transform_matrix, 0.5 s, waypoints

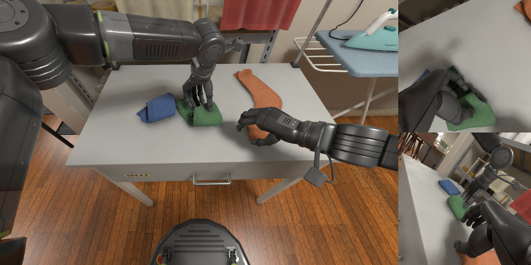R 409 -143 874, 30 34 -89, 58 67 45, 40, tips 15 19 125, 21 74 125, 4 75 125, -13 75 122, -27 77 109. L 538 -24 859, -35 -21 -91, -79 -47 40, 37, tips 15 -21 125, 21 -72 126, 4 -73 125, -12 -72 122, -28 -74 110. Base. Head 0 46. Camera 155 -2 1251, 57 0 -82, 0 -100 0
right matrix: -0.755 0.583 0.300 0.409 0.656 0.673 0.341 -0.143 -0.003 0.454 -0.891 0.874; gripper: 0.040; thumb: 0.015 0.019 0.125; index: 0.021 0.074 0.125; middle: 0.004 0.075 0.125; ring: -0.013 0.075 0.122; little: -0.027 0.077 0.109
left matrix: 0.513 -0.785 -0.346 0.538 -0.858 -0.469 -0.208 -0.024 0.001 0.404 -0.915 0.859; gripper: 0.037; thumb: 0.015 -0.021 0.125; index: 0.021 -0.072 0.126; middle: 0.004 -0.073 0.125; ring: -0.012 -0.072 0.122; little: -0.028 -0.074 0.110
base: 0.000 0.000 0.000
head: -0.001 0.797

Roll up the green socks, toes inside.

right matrix: -0.754 0.588 0.294 0.409 0.657 0.676 0.332 -0.143 -0.003 0.443 -0.896 0.874; thumb: 0.015 0.020 0.124; index: 0.021 0.075 0.125; ring: -0.012 0.075 0.121
left matrix: 0.513 -0.858 -0.032 0.549 -0.858 -0.513 -0.016 -0.017 -0.003 0.036 -0.999 0.869; gripper: 0.039; thumb: 0.015 -0.020 0.125; index: 0.021 -0.074 0.125; middle: 0.004 -0.074 0.125; ring: -0.012 -0.074 0.121; little: -0.028 -0.076 0.110
